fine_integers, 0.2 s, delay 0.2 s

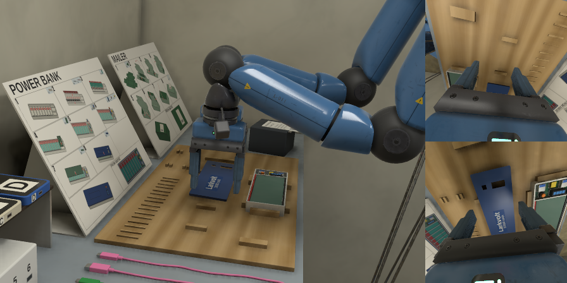R 519 -73 65, 0 0 -100, -100 2 0, 94. L 488 162 84, -1 -1 -100, 100 1 -1, 72. Base. Camera 359 1089 435, 14 -95 -28, -98 -17 7
51891,-7329,6522,22011,-22356,44,9392,48815,16248,8359,22141,22270,-183,7230,0,0,0

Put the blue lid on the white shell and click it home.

51815,-5949,5358,22038,-22381,-7,9392,52039,19843,8352,22133,22272,-63,7230,-16,1,1
